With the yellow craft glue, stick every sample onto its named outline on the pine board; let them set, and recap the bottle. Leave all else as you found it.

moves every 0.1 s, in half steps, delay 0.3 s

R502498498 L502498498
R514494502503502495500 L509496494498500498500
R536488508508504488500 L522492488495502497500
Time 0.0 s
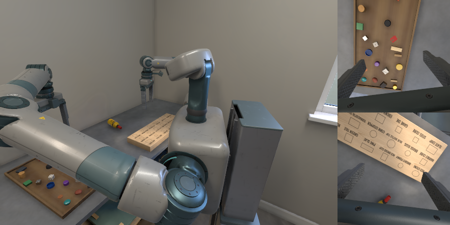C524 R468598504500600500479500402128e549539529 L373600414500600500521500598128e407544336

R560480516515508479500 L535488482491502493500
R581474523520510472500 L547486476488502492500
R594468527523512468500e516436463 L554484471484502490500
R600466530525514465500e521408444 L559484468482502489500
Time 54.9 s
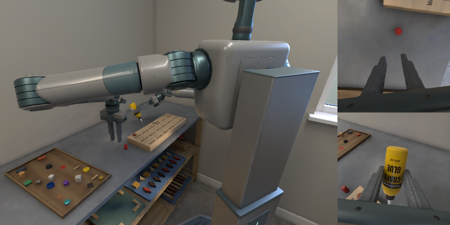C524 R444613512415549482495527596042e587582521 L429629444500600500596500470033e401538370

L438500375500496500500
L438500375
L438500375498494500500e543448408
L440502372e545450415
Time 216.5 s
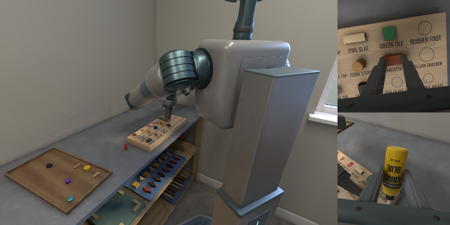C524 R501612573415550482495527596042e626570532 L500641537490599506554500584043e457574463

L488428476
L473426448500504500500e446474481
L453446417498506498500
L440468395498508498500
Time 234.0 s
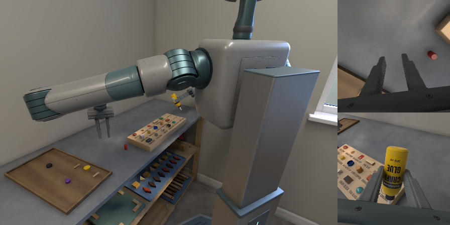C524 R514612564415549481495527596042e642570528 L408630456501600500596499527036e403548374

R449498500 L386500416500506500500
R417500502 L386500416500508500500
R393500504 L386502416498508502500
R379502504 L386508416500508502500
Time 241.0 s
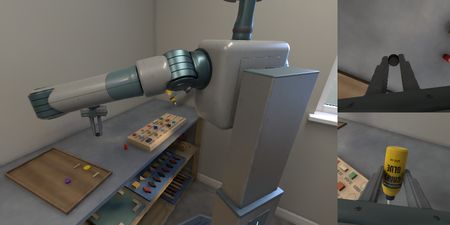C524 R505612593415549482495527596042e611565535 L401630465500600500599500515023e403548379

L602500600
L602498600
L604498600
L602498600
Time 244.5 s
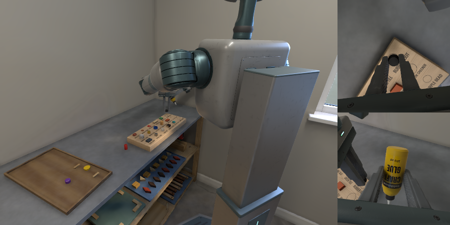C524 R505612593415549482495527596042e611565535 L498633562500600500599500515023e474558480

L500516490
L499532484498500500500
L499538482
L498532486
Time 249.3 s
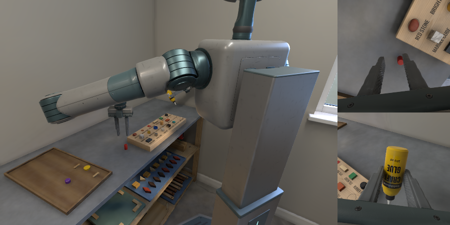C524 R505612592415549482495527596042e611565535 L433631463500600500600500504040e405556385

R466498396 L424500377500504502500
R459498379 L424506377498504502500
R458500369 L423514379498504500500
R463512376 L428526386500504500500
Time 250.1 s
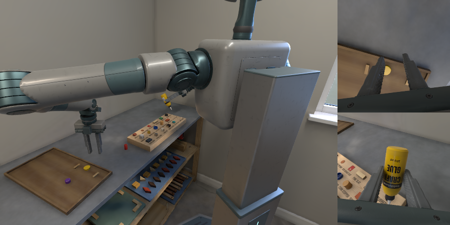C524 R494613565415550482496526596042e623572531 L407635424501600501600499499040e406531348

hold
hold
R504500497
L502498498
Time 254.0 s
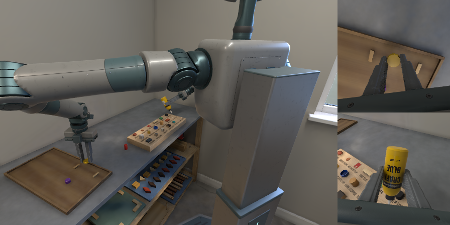C524 R496615560415549482495527596042e627575529 L402636415500600500600500497028e408525343

R532496584 L585494609
R527496562 L588498611
R519496541 L589500609
L587500609
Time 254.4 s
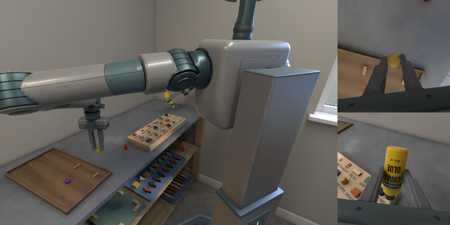C524 R500612576415549481495527596042e622571532 L414630430500600499600500497028e406531349

L588500611
L588500611
L588500611
L588500611e521564636
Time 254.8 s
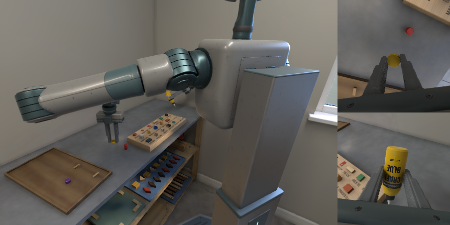C524 R503612583415549482495527596042e619569533 L428631448500600499600500497028e403545366

L590500611e528556639
L588498611
L589500609
L587500609502500500500
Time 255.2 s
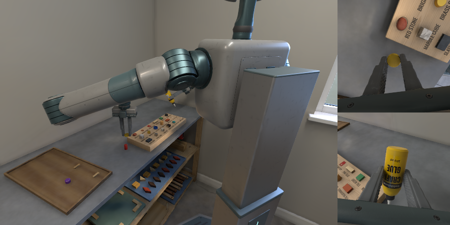C524 R503612584415549482495527596042e618569533 L442631467500600499600500497028e406558387

L587500609
L587500609
L587500609
L587500609
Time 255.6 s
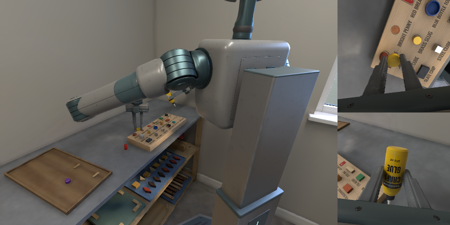C524 R503612584415549482495527596042e619569533 L457631485500600499600500497028e412566409

R502496498 L585500609
L585498609
L585500609e584498616
L585498609
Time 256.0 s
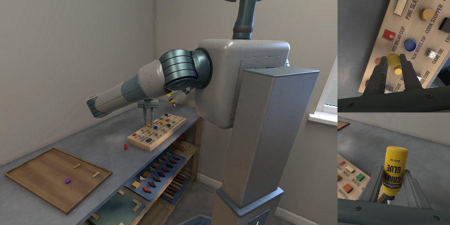C524 R503612584415549482495527596042e619569533 L471632503500600499600500497028e423570430

L585500609
L587500609
L587500609
L585498609
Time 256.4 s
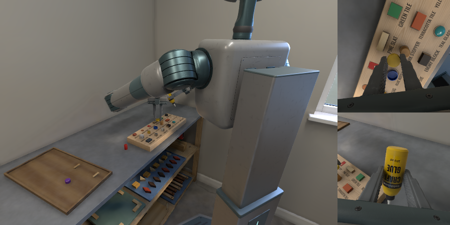C524 R503612584415549482495527596042e619569533 L485632522500600499600500497028e436571449

L580498604
L575500595
L564500580
L549500561
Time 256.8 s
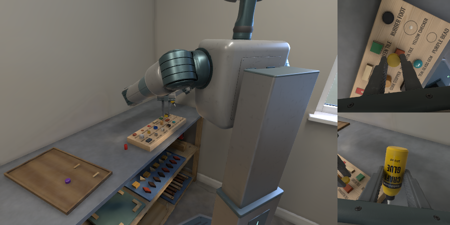C524 R503612584415549482495527596042e619569533 L499632540500600499600500497028e454569465

L531498539
L515498520
hold
hold
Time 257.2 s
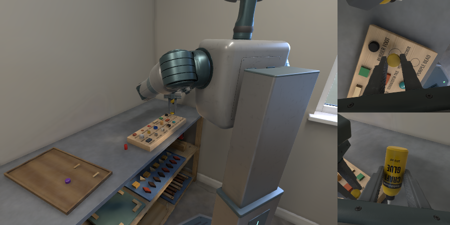C524 R504612584415549482495527596042e619569533 L510633553500600499600500497028e471565476

hold
hold
hold
hold
R497496494 L497498494
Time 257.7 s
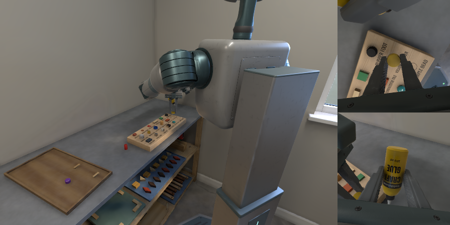C524 R504612584415549482495527596042e619569533 L511633555500600500600500497028e474564478

hold
hold
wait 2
L496514489500502500500
L495530481
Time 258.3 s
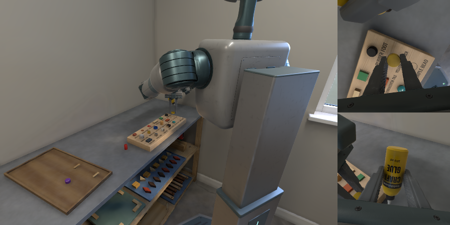C524 R503612584415549482495527596042e619569533 L511633555500600500600500497028e474564477

L492536479
L495532485500500500500e499510494
L496524490e506504499
L499520492
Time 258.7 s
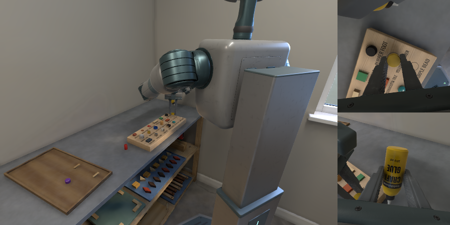C524 R503612584415549482495527596042e619569533 L510636553500600500600500497028e473565477

L499512494
hold
hold
L497500496500500500511
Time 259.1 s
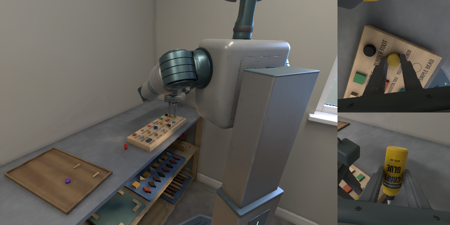C524 R503612584415549482495527596042e619568533 L510640552500600500600500497028e473567475

hold
hold
hold
L500492498
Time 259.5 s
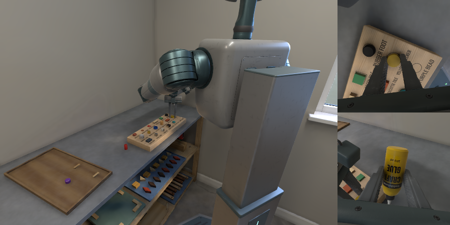C524 R503612584415549482495527596042e619568533 L510641552500600500600500497039e473567475

L500468498
R499496496 L497442492
L481426473
L462428445
L442448419
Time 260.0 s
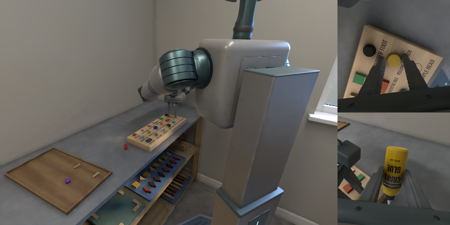C524 R503612584415549482495527596042e619568533 L510640552500600500600500497039e473567475

L428472399
L420490388e391520421
L418498386e394518414
L418502384e400514409
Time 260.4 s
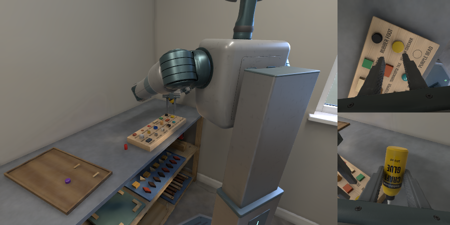C524 R503612584415549482495527596042e619568533 L505629546500600500600500497039e462565472

L418502384
L417502382
L417502382
L418502384
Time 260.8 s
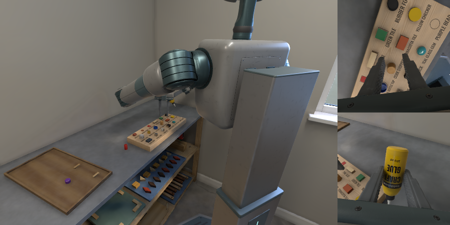C524 R503612583415549482495527596042e619569533 L492628528500600501600500497039e444569458

L418502384
L418502386
L418502386
L420502386
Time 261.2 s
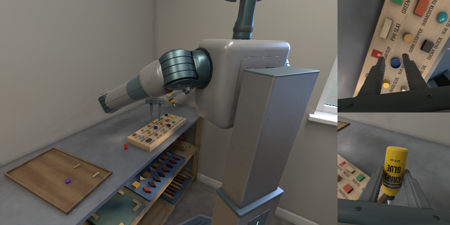C524 R503612583415549482495527596042e619569533 L478629510500600500600500497039e429570440

L420500386
L420500386
L418500386e450458373
L420502386
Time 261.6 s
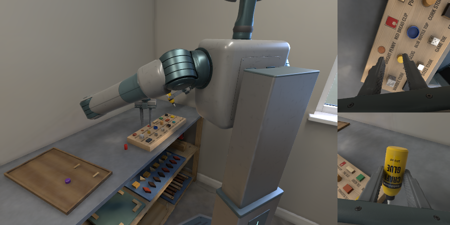C524 R503612583415549482495527596042e619569533 L464629491500600500600500497039e417569420

L418500386
L420500386
L420500386
L420500386
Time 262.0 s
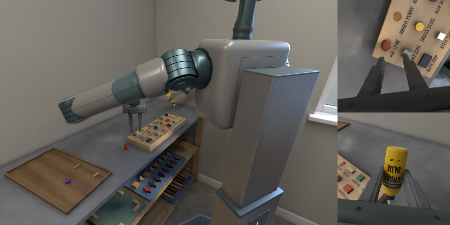C524 R503612583415549482495527596042e618569533 L450630473500600500600500497039e408563399

L420500388
L420500388
L420500388
L420500388
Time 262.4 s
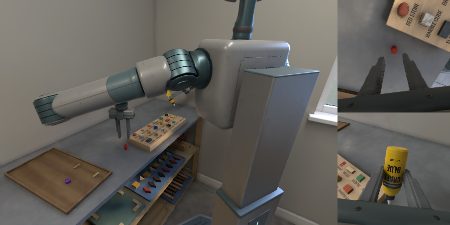C524 R503612583415549482495527596042e618569533 L437630455500600500600500497039e404553376

R503498493 L420500388
R504498473 L420500386
R505498444 L420500386
R508500414 L420498388
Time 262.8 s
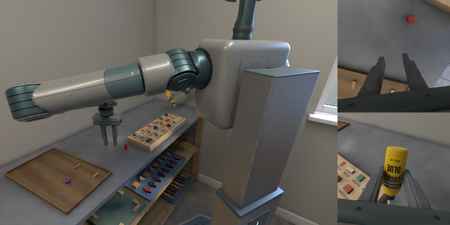C524 R503612583415549482495527596042e618569533 L423631437500600500600500497039e404539357

R510500389 L420500388
R509500375 L422508387
R509504373 L423520391
R512520389498498500500 L428532401500498502500
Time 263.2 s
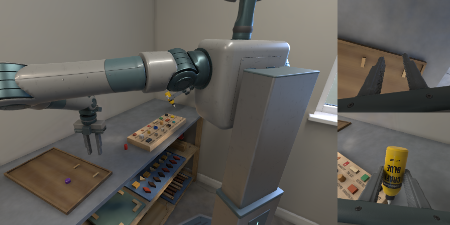C524 R503612576415550482496527596042e624570532 L409631418501600500600499497039e408524343

R516538412 L439540413
R519546444 L454538433
R517544469 L468530453
R514528487 L483518472
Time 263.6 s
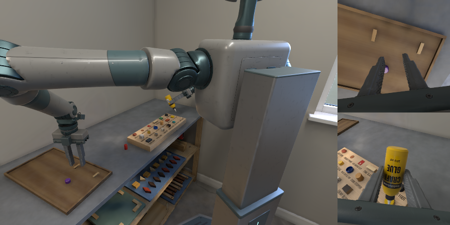C524 R504613557415550483496526596042e636573528 L396634401501600500600499497039e411513336

hold
hold
hold
hold
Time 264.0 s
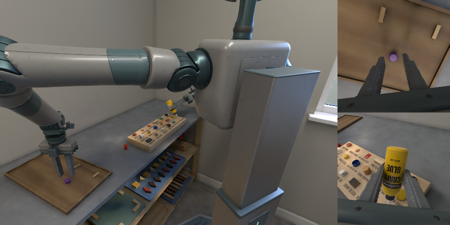C524 R506620549415549482495527596042e640577525 L389640392500600500600500498039e411512335

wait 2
R504498499
L504496501
hold
R504498499
L504498499
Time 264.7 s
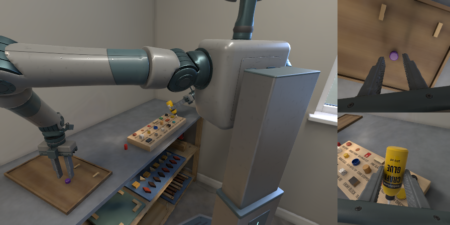C524 R506621549415550482495527596042e640577525 L389641391500600500600500498039e411512335

L504498499
R504498499
L504500499500500500493
R506502499 L502510500
R508504497 L502520500500502500500
R510508496 L502528500
